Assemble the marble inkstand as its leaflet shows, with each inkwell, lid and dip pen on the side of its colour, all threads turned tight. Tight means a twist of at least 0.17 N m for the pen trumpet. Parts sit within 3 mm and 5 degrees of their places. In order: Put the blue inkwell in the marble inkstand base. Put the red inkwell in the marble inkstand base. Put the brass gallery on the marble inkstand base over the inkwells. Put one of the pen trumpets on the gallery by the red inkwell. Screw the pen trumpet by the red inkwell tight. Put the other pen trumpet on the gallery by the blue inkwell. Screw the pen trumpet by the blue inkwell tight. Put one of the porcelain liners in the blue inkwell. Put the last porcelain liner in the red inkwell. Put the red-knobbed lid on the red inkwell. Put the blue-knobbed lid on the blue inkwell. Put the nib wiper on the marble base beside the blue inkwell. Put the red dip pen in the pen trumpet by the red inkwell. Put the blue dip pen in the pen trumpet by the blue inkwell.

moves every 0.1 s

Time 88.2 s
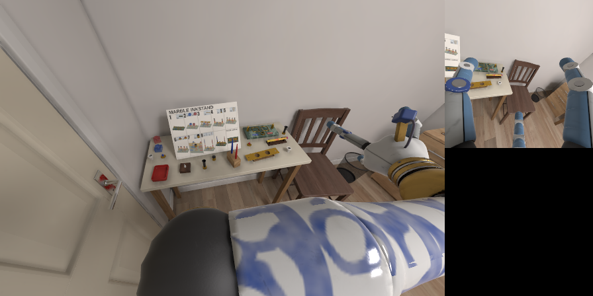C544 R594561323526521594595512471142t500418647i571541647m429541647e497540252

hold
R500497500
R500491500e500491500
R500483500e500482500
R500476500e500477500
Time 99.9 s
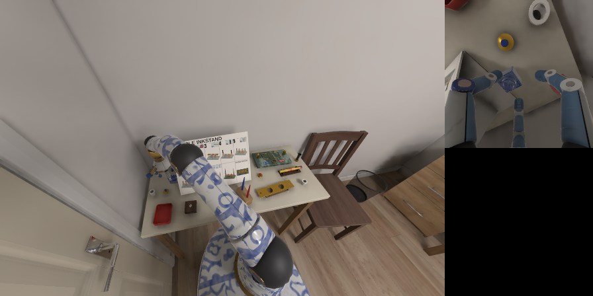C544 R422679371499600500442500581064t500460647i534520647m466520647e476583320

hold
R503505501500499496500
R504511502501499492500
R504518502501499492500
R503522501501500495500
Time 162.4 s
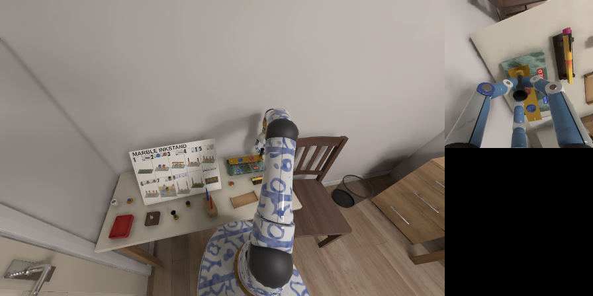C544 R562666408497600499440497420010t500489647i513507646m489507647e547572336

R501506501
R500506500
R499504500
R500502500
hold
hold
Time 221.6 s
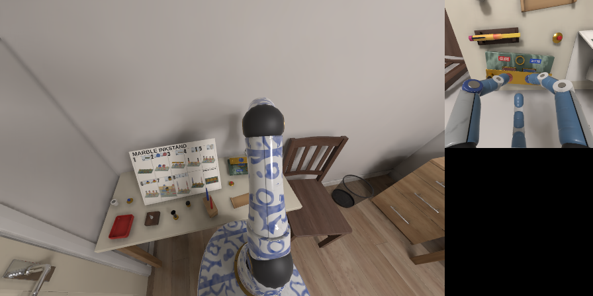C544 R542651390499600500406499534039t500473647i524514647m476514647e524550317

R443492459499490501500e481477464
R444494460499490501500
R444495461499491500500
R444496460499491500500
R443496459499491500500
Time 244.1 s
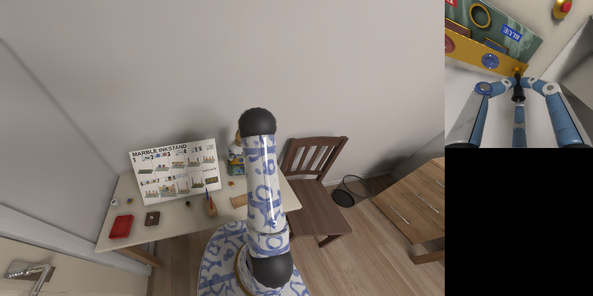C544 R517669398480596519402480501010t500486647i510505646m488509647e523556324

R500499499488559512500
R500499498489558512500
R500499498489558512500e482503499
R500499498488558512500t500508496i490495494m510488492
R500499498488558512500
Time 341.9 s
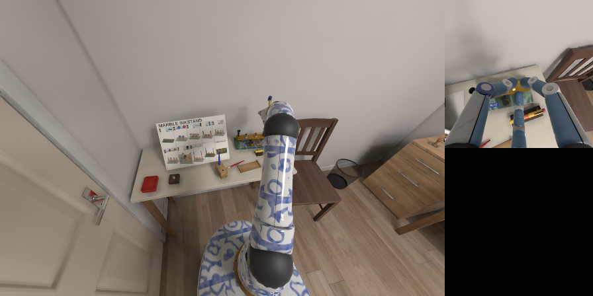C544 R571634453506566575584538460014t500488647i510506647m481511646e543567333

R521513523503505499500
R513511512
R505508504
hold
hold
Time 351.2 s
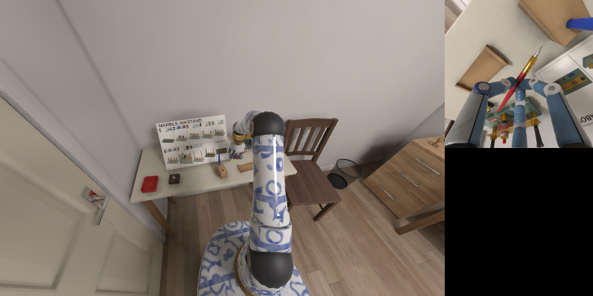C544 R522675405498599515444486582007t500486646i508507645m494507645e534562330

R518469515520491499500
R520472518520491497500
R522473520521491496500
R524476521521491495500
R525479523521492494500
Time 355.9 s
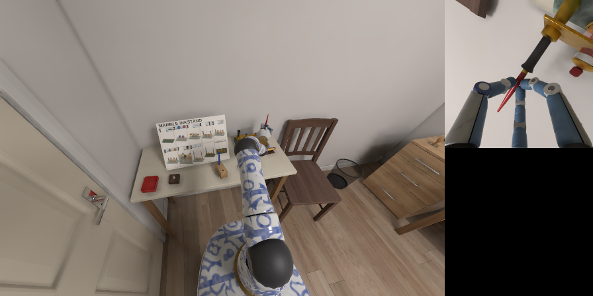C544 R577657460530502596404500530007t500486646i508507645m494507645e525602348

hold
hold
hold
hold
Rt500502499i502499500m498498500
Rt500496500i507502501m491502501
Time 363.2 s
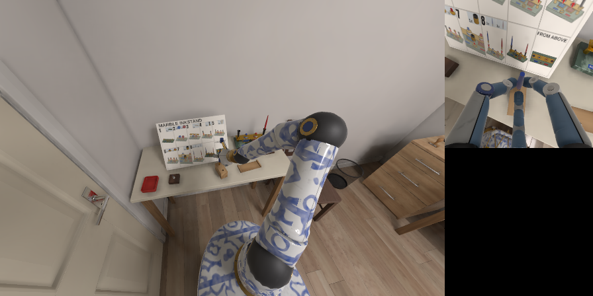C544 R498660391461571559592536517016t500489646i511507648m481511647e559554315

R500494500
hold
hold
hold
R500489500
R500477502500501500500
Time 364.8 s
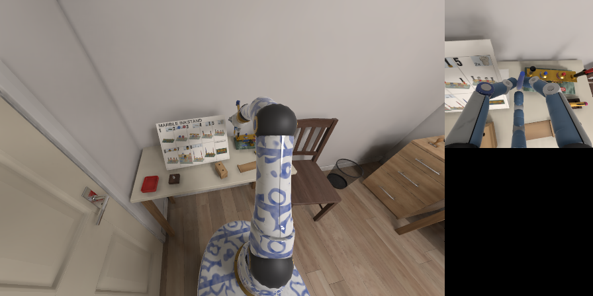C544 R523633437489573568591535477016t500489646i511507647m481511647e532551319

R527506550503512499500e491532534
R522510541502508499500e499532530
R516512527e501525521
R508511514
R503506505502501500500
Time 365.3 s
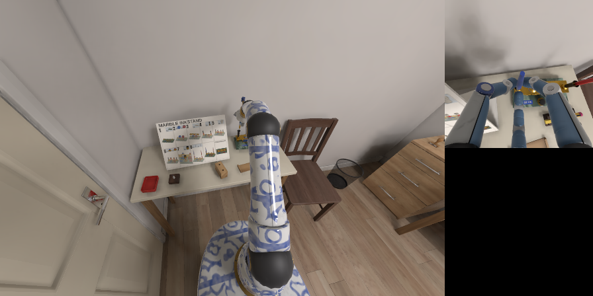C544 R532637453496571570588535469016t500489646i511507647m481511647e530565332

hold
hold
R500501500
hold
hold
hold
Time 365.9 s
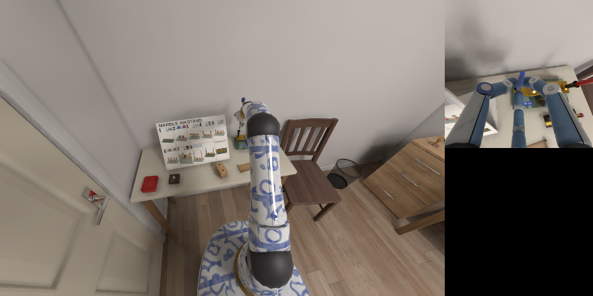C544 R532638453497571571588536469016t500489646i511507647m481511647e530565332

R500500501499500499500
R499501503
R497502505498500499500
R497503506498500498500
R497505504
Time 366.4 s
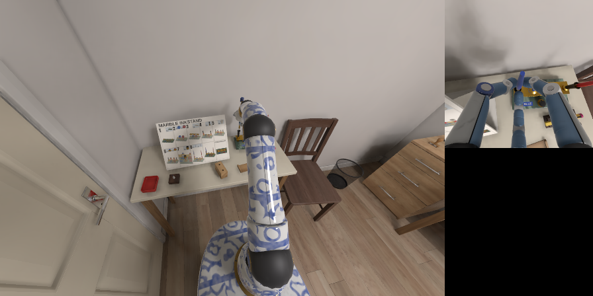C544 R531639455498573569589533468016t500489646i511507647m481511647e528568334

R499507503
R500513501
R500518500
R500520500
R500520500
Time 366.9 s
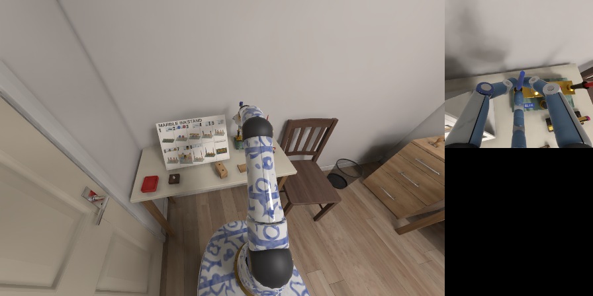C544 R531647456498573569589532468016t500489646i511507647m481511647e528571337

R500517500
R500510500
R500504499
hold
R500500500499500500500
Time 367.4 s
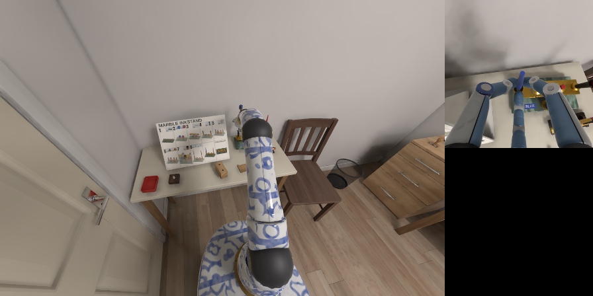C544 R531651456498573569589532468016t500489646i511507647m481511647e528573338

R500500500
hold
hold
Rt500500501i499499499
Rt500500501i500499500
Rt500500499i501500500
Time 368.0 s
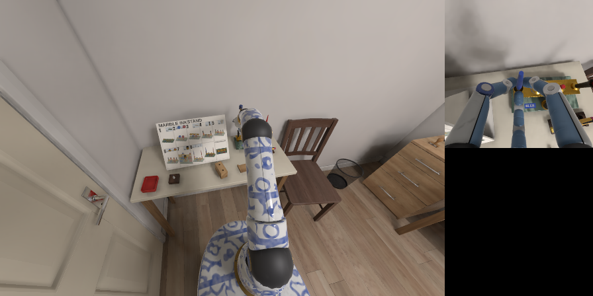C544 R531651456498573568589532468017t500487647i511508648m481511647e528573338

Rt500499499i501500500m499501500
Rt500498499i502501500m498501500
Rt500497500i502501500m497502500
Rt500493500i506503500m494503500
Rt500487500i511506499m490506500
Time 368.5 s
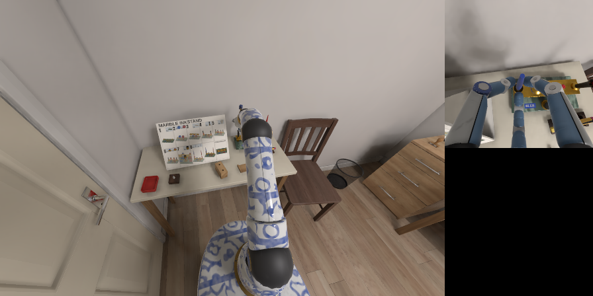C544 R531651456498573568589532468023t500484647i514509648m478512647e528573338

Rt500483500i514508499m487508500
Rt500482500i516509499m485509500
Rm490506500
Rm496502500
Ri503501500m501499500
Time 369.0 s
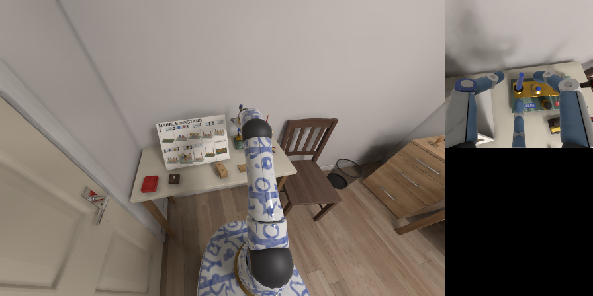C544 R531651456498573568589532468063t500463647i532519647m462522647e528573338

Rm503498500
Rm504498500
R500499499
R500497496
R502490485
R506480474500501500500
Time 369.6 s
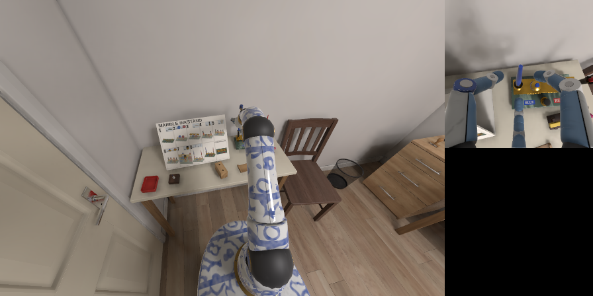C544 R531648451498573568589532468061t500462647i533519647m466519647e529570336

R516469468500504500500
R529463468500507500500
R543466468500510501500
R554473469500511501500
R560479468500511500500
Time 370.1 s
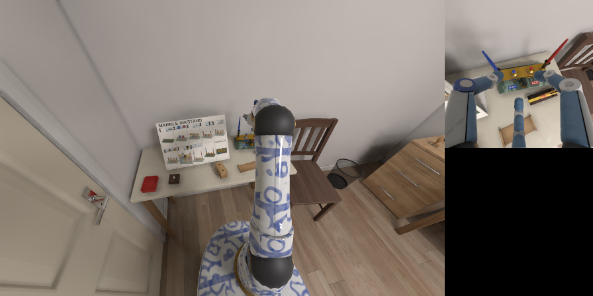C544 R551632435508572569583533456061t500462647i533519647m466519647e532553321

R561485468500511500500
R561491468500511500500
R563495467501511500500
R558500469501509500500
R549504474500506500500
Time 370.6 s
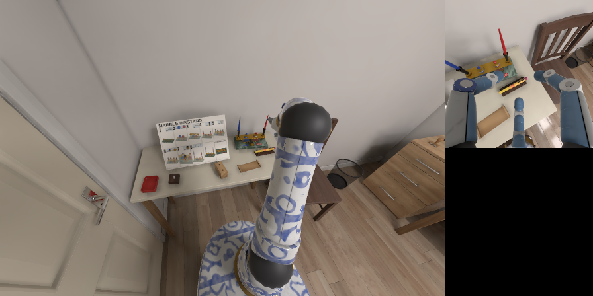C544 R582629418520571568574535442061t500462647i533519647m466519647e543545310

R532507483500503500500
R518507490
R507504496
R502501499
R500500500
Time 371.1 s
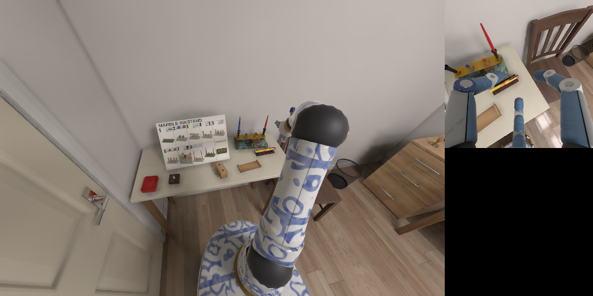C544 R589631414521571568573535441061t500462647i533519647m466519647e550545307

R500500500
hold
hold
hold
hold
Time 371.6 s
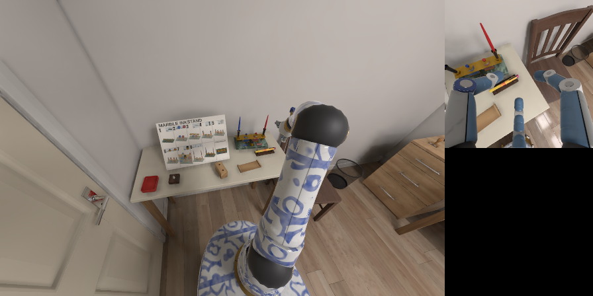C544 R589631415521571568573535441061t500462647i533519647m466519647e550545307

done
